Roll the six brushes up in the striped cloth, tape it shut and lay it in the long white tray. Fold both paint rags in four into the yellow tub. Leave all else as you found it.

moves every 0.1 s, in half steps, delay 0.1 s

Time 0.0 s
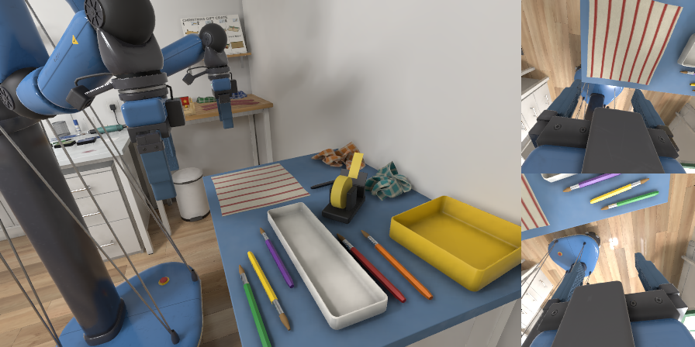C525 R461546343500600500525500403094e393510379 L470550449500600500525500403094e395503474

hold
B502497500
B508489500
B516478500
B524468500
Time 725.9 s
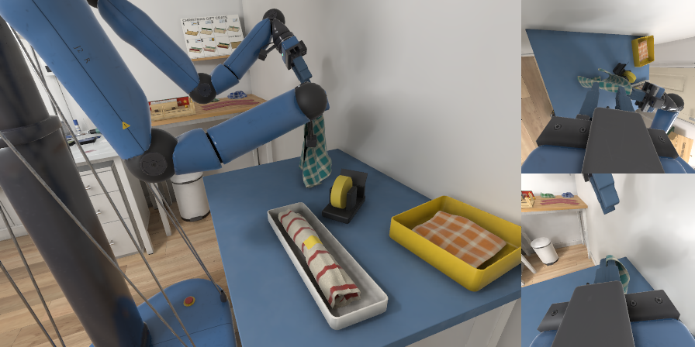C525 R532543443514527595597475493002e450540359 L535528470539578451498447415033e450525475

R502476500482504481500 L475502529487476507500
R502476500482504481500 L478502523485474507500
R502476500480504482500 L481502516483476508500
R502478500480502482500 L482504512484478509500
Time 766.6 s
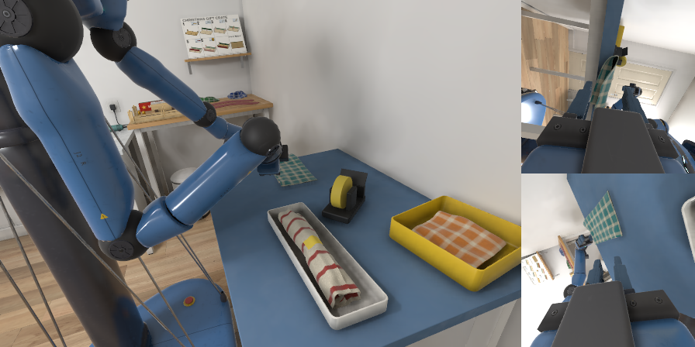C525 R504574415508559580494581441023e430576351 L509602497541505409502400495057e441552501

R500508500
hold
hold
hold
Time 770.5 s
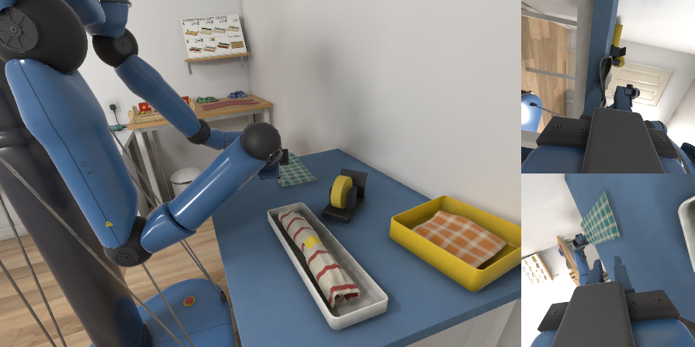C525 R504576415508559580494581441023e431580352 L511597490541505409502400495026e435565491

L500502498500500500486
L500502498
L500502500
L500502500
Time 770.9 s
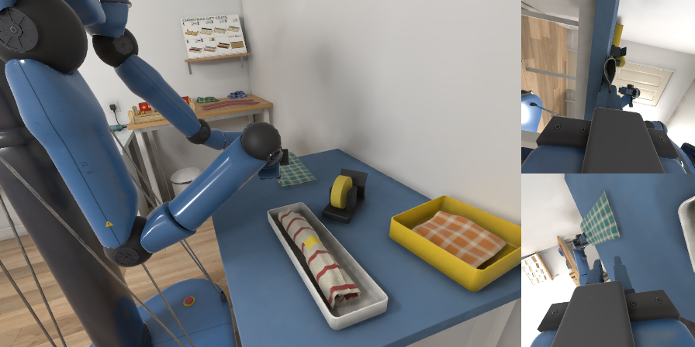C525 R504576415508559580494581441023e431580352 L511598490541505409502400495003e435565491

hold
hold
hold
L502490498502496502500
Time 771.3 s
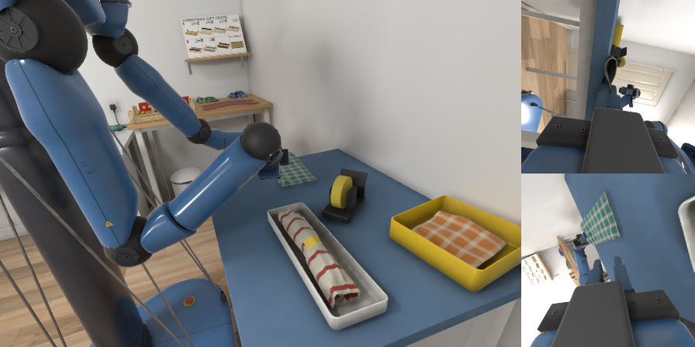C525 R504576415508559580494581441023e431580352 L511598490541505409502400495003e435565491

L502478498505492503500
L501472494506492501500
L503472493506492501500
L503472493507492503500
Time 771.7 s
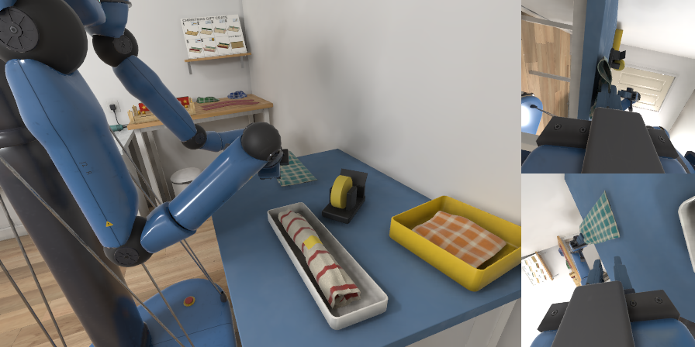C525 R504576415508559580494581441023e431580352 L512593489545510411504400491003e431568487

L503470493507492503500
L505468493509490502500
L507466493511488504500
L508462490513486505500
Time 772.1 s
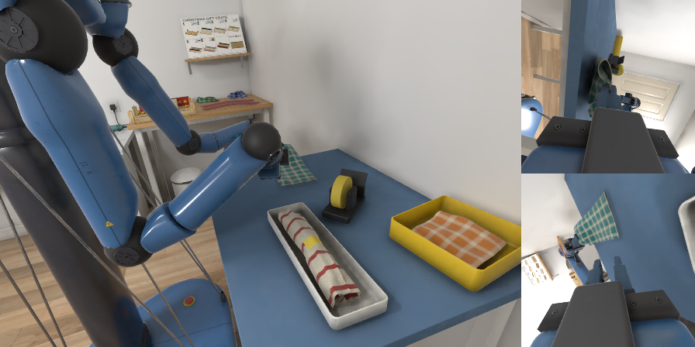C525 R504576415508559580494581441023e431580352 L513587488551517416507401485003e427572482

L510460490514486507500
L512458489514486509500
L514458489516484509500
L514458489516484507500
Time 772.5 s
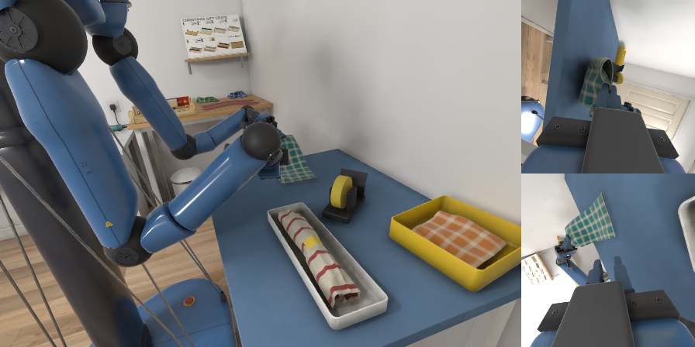C525 R504576415508559580494581441023e431580352 L515578486559530425516404475003e423574477

L514456491516484507500
L515458493514484507500
L517460494512482508500
L519460494512482510500
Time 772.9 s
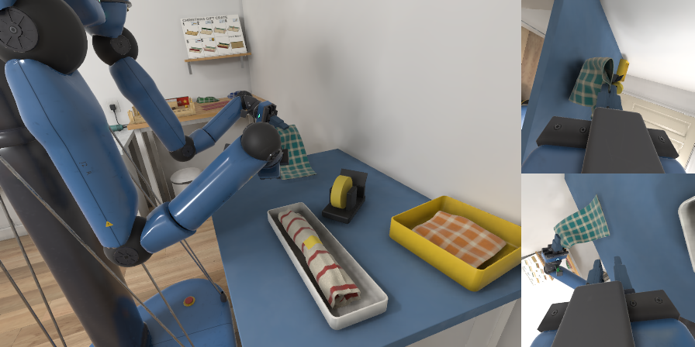C525 R504576415508559580494581441023e431580352 L519568484566541437525409467003e423575474

L522460496513480512500
L524462497511480512500
L524464497510480510500
L526462499512480510500
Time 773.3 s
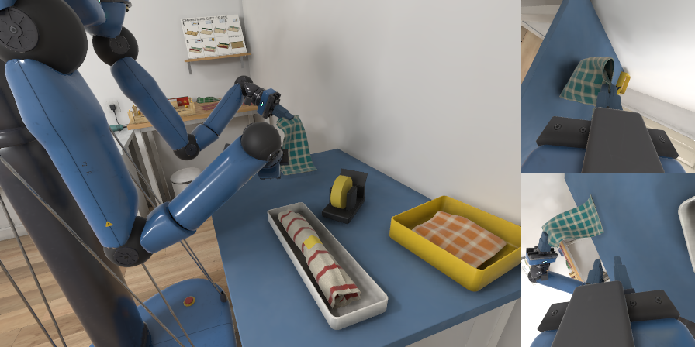C525 R504576415508559580494581441023e431580352 L524560483570552452538415464003e427574474

L528462498512480510500
L529464500511480512500
L527468501510482510500
L516480501507488507500
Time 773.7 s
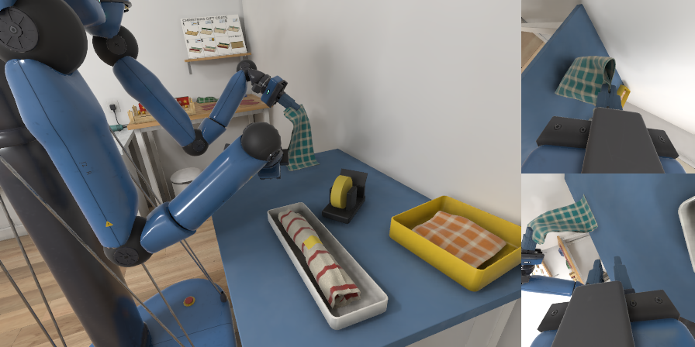C525 R504576415508559580494581441023e431580352 L530552483572562468551422464003e435571474

hold
L500498500
hold
hold
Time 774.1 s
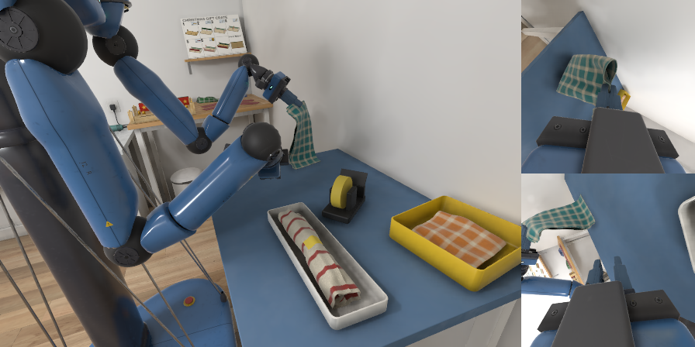C525 R504576415508559580494581441023e431580352 L531550483572564472554424464003e439569474

R500494500 L500496500
R500484500e500486500 L500486500e500486500
R500472500e498470498 L500472500e498470500
R498460498e498460500 L498460500e500460500
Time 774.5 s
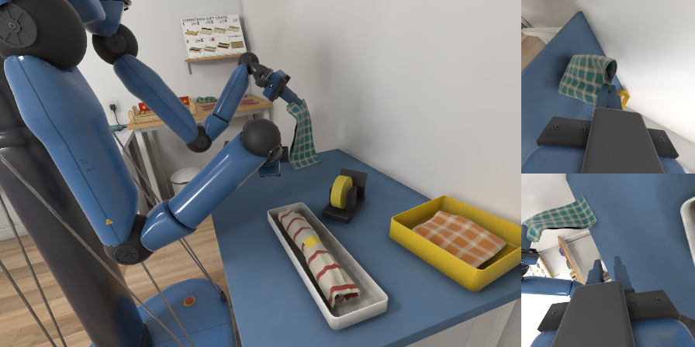C525 R504573415508559580494581441023e431579352 L532548483572564472554424464003e439568475

R498452498e502460500 L498452498e505458503
R500450500e506460501 L500448500e507456503
R500456500e502460502 L500454500e502458502
R500460500e500460500 L500462500e500460500
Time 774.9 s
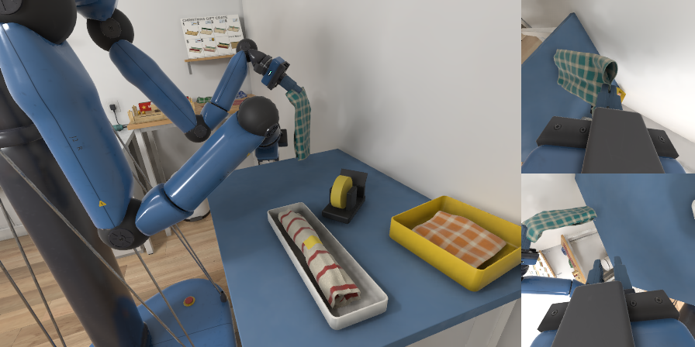C525 R504561415508559580494581441023e432568352 L531536483572564472553424464003e440556475

R500460500e500460500 L500462500e498462500
R500460500e500460500 L498460500e500460500
R500460500e498460500 L498460500e500460500
R500458500e500460500 L500458500e500460500
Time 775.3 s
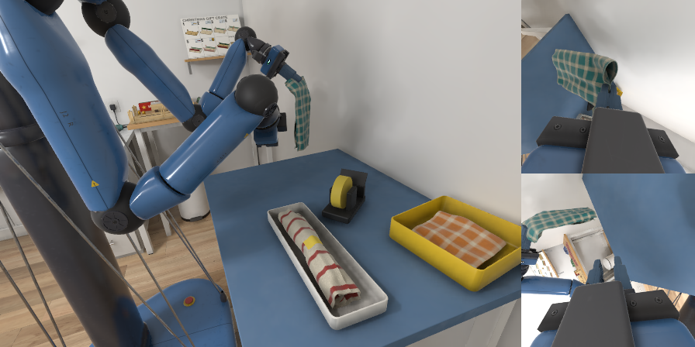C525 R504554415508559580494581441023e432561352 L531528483572564472553424464003e440549475

R500460500e498460500 L500460498e500460500
R500460500e498460500 L500460498e500460500
R498462500e498460498 L500462500e500460500
R498462500e498460498 L500462500e498460500
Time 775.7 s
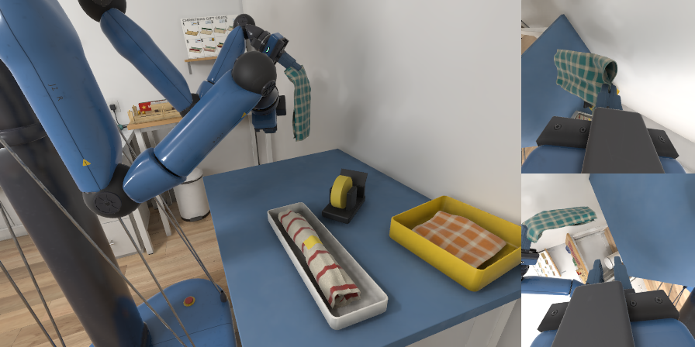C525 R504544415508559580494581441023e432552352 L531519483572564472554424464003e440540475

R500468500e494460499 L500468500e495462497
R500478500e493468497 L500478500e493472497
hold
hold
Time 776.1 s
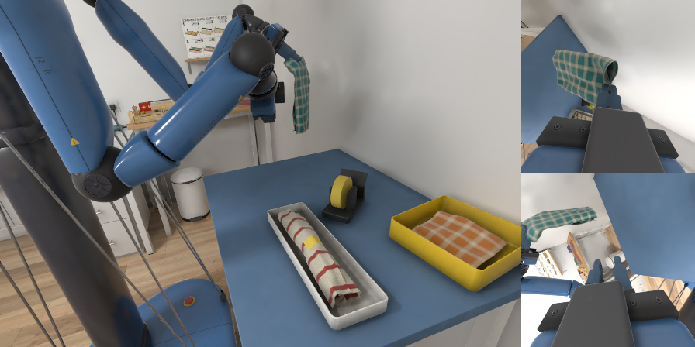C525 R503539415508559580495581441023e431543352 L531513483572564471553424464003e439532474

hold
hold
hold
hold
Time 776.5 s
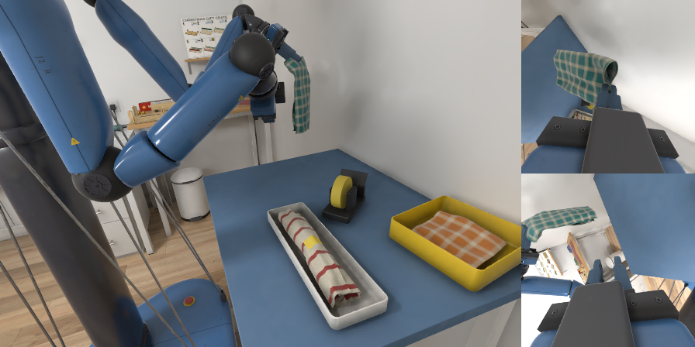C525 R504539415508559580494581441023e431543352 L532514483572564472554424464003e439532474

hold
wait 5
B500499498
B501498495
B502498492
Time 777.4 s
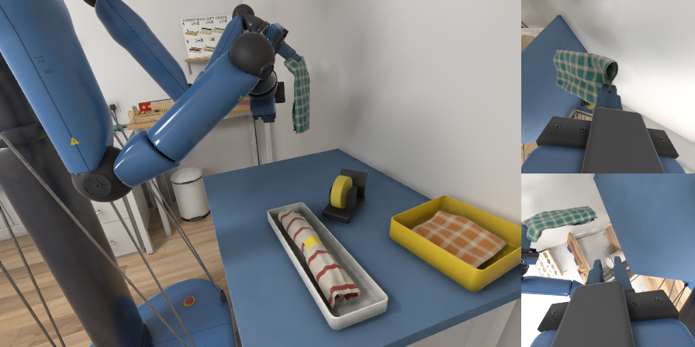C525 R504539415509559580494581441023e431543351 L532513483572564471553424464003e439532474

R502500498 B502497491
B502496489
B503496487
B503496485
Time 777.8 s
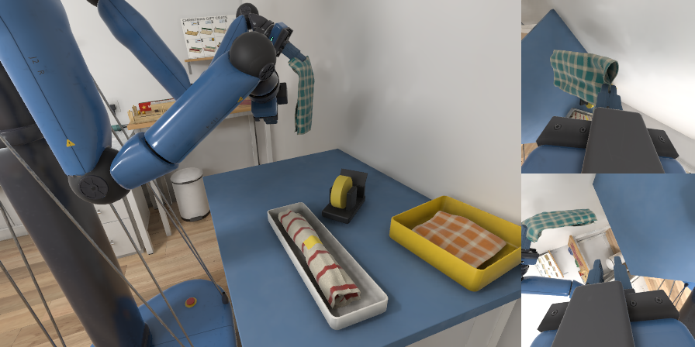C525 R505539411511559580493581441023e431543349 L535513478571564469552424462003e442532472

B503495485
B503494484
B503495484
B503495484
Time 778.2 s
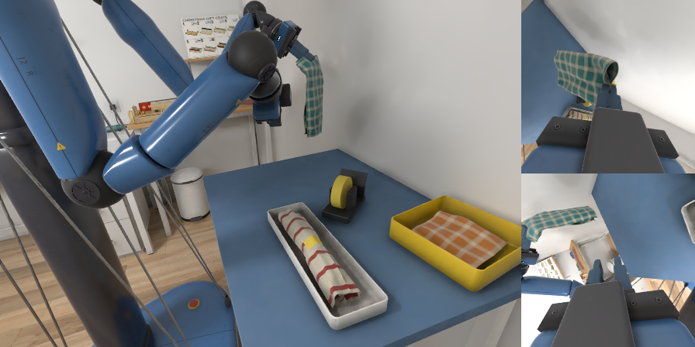C525 R508539404515559579490581442023e430543346 L541513469569564466551424460003e448532468

B504495484
B503495485
B503496486
B502496487
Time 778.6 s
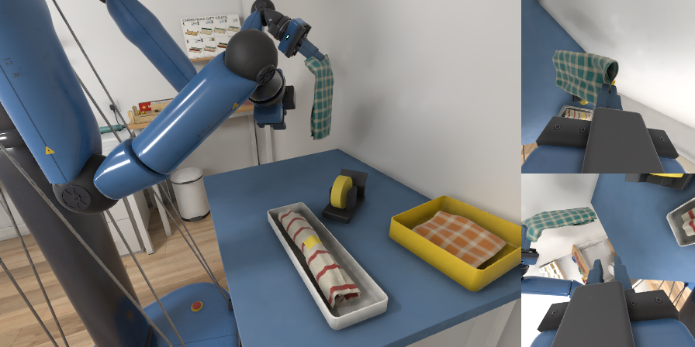C525 R510539396518559579487581442023e430543342 L546513460567564463549424457003e453532463

B502496489
B502497492
B502498494
hold
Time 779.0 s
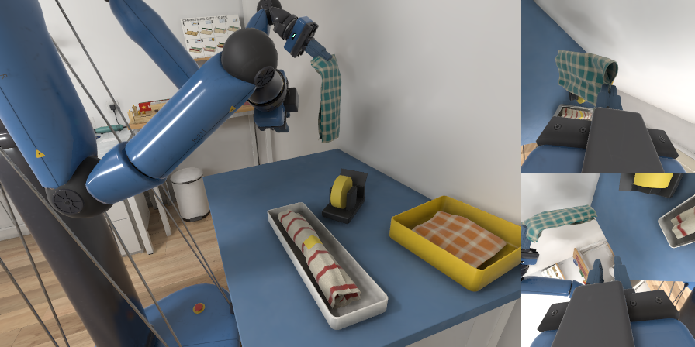C525 R511539391521559578485581443023e429543340 L549513453566564460547424456003e457532460

hold
hold
hold
hold
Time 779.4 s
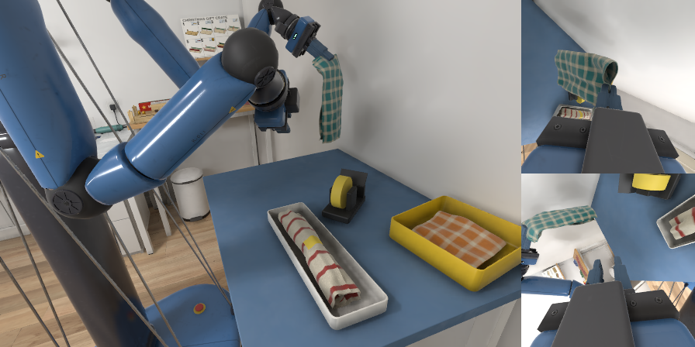C525 R511539390522559578485581443023e429543339 L550513452566564460547424456003e457532459

hold
hold
hold
hold
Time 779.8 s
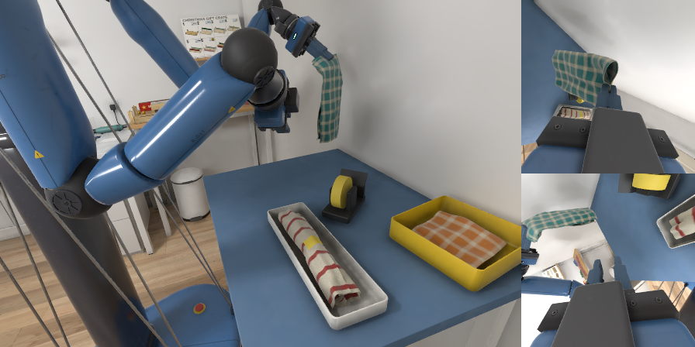C525 R511539390522559578485581443023e429543339 L550513452566564460547424456003e457532459

hold
hold
hold
hold
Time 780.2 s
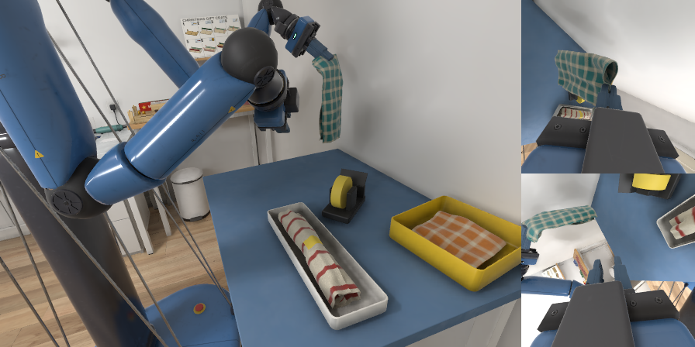C525 R511539390522559578485581443023e429543339 L550513452566564460547424456003e457532459

hold
hold
hold
hold
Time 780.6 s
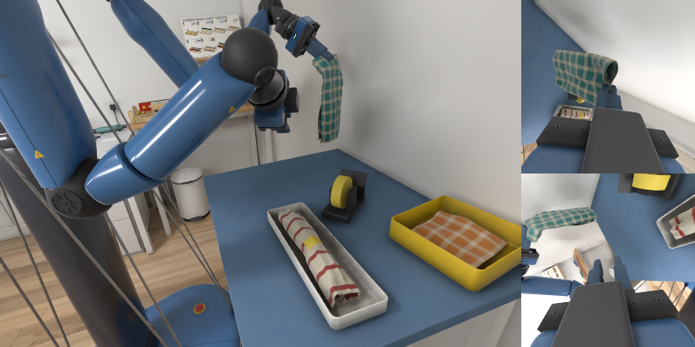C525 R511539390522559578485581443023e429543339 L550513452566564460547424456003e457532459

hold
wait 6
B500499500
B500491496
B500479490
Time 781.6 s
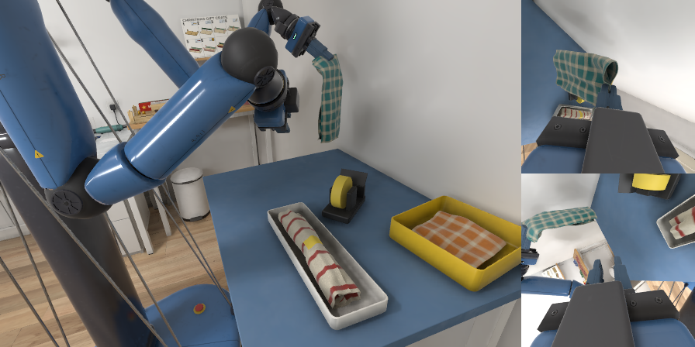C525 R511539390522559578485581443023e429543339 L550513452566564460547424456003e457532459

B500471486
B500474487
B500485493
B501494491
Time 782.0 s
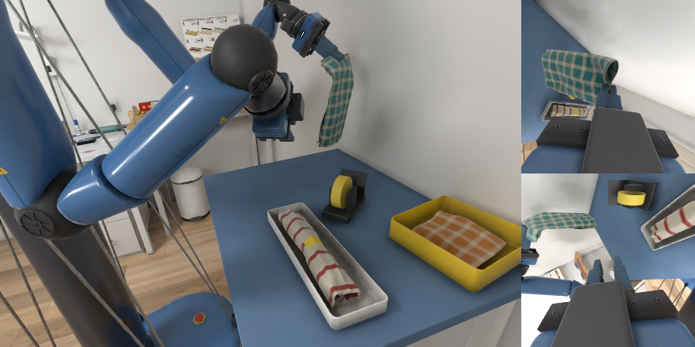C525 R512539373525559577483581444023e428543328 L553513433564564458545424453003e460532447

B504494478
B507487460
B510480447
B511476441
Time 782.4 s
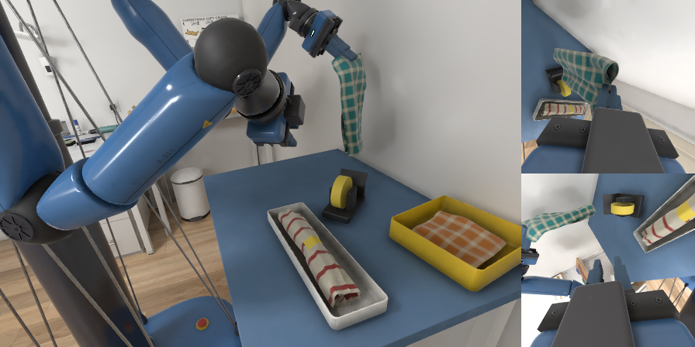C525 R513538363531560574478580444023e426543322 L559514421561563451541423451003e467532438

B511475441
B509477448
B506484461
B503493480
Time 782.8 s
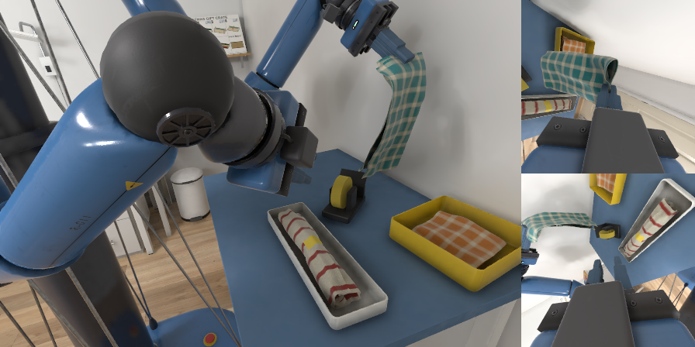C525 R513539329543559569469581451023e420543308 L569514377551564443532424443003e481532415

hold
hold
hold
hold
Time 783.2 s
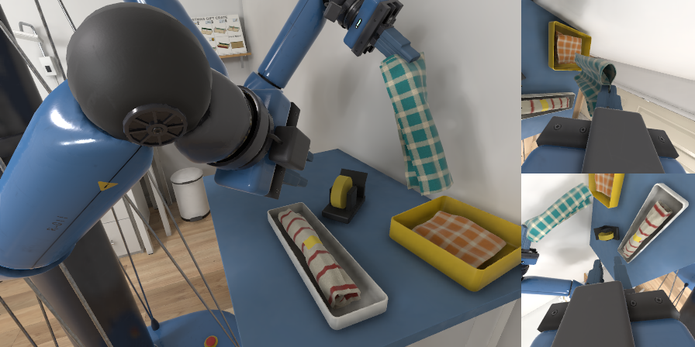C525 R512539329545559567468581450023e419543306 L569513376550564441531423443003e483532411

hold
hold
hold
hold
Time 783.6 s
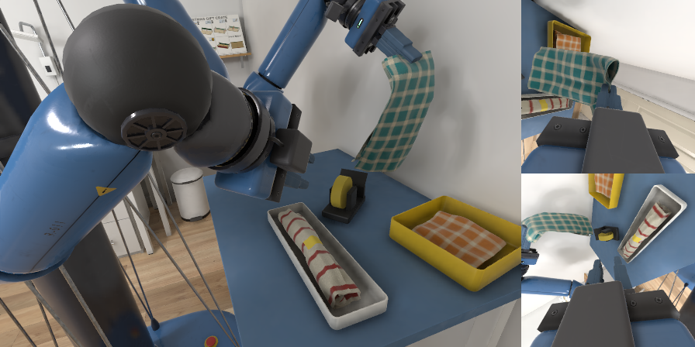C525 R512539328545559567468581451023e419543306 L569513375550564442531424443003e483532411

hold
hold
hold
hold
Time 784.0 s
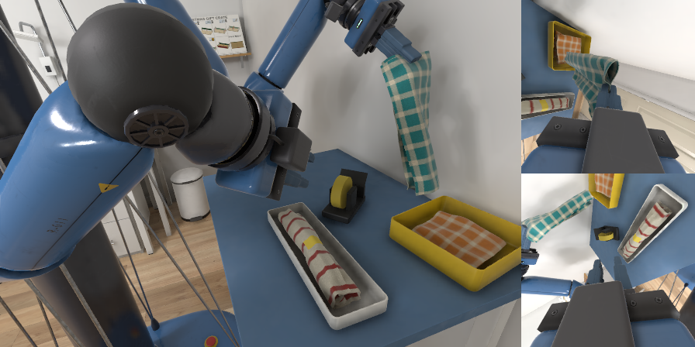C525 R513539328545559567468581451023e419543306 L569513375550564441531424443003e483532411

hold
hold
hold
hold
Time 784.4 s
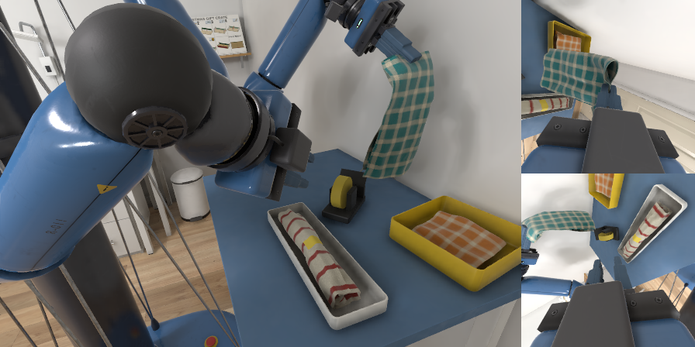C525 R512539328545559567468581451023e419543306 L569513375550564441531424443003e483532411

hold
hold
hold
hold
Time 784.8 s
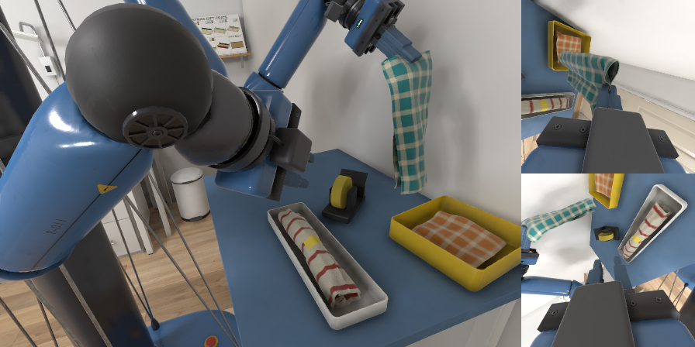C525 R513539328545559567468581451023e419543306 L569513375550564442531424443003e483532411

hold
hold
hold
hold
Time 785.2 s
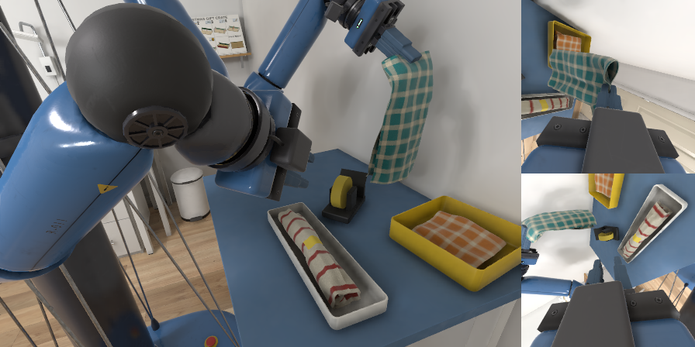C525 R513539328545559567468581451023e419543306 L569513375550564441531424443003e483532411

hold
hold
hold
hold
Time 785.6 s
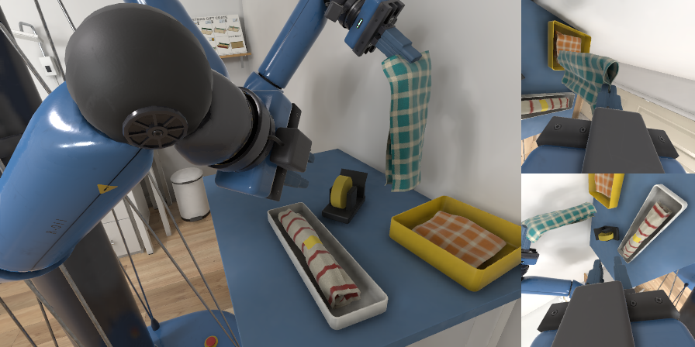C525 R513539328545559567468581451023e419543306 L569513375550564441531424443003e483532411

hold
hold
hold
hold
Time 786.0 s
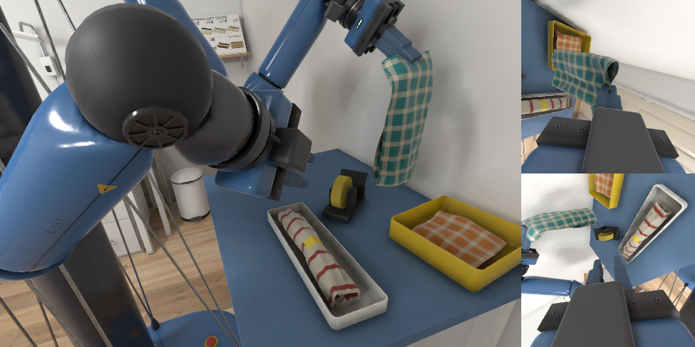C525 R513539328545559567468581451023e419543306 L569513375550564441531424443003e483532411

hold
hold
hold
hold
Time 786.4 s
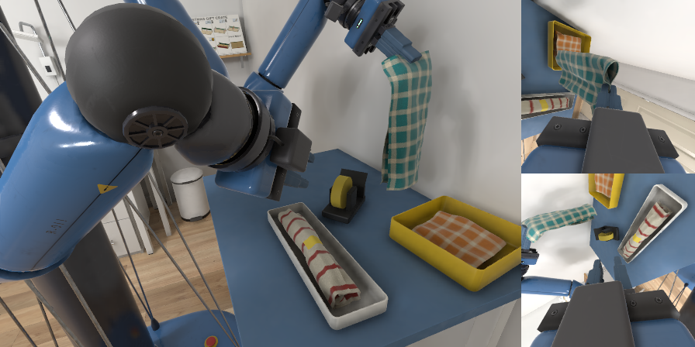C525 R513539328545559567468581451023e419543306 L569513375550564441531424443003e483532411

hold
hold
hold
hold
